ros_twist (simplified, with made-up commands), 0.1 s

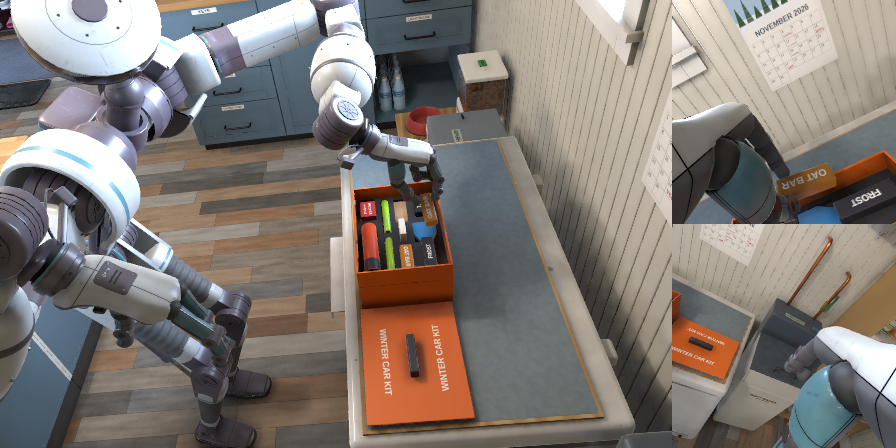R 426 -503 417, 0 -1 -100, 100 0 0, 119, tips 21 -14 152, 30 130 154, 6 130 155. L 714 51 195, 27 -6 -96, -94 -24 -25, 11, tips 21 -35 153, 23 -77 155, 9 -55 79. Base. Camera 801 -865 1018, -22 69 -69, 97 19 -13

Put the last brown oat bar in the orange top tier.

right_twist: {linear: {x: 0.000, y: 0.000, z: 0.000}, angular: {x: 0.00, y: 0.00, z: 0.00}}
right_gripper: {position: 0.119}
right_thumb: {thumb_x: 0.000, thumb_y: 0.000, thumb_z: 0.000}
right_index: {index_x: 0.000, index_y: 0.000, index_z: 0.000}
right_middle: {middle_x: 0.000, middle_y: 0.000, middle_z: 0.000}
left_twist: {linear: {x: -0.150, y: 0.153, z: -0.027}, angular: {x: 0.07, y: -0.02, z: -0.06}}
left_gripper: {position: 0.000}
left_thumb: {thumb_x: 0.000, thumb_y: 0.000, thumb_z: 0.000}
left_index: {index_x: 0.000, index_y: 0.000, index_z: 0.000}
left_middle: {middle_x: 0.000, middle_y: 0.000, middle_z: 0.000}
cmd_vel: {linear: {x: 0.000, y: 0.000}, angular: {z: 0.00}}
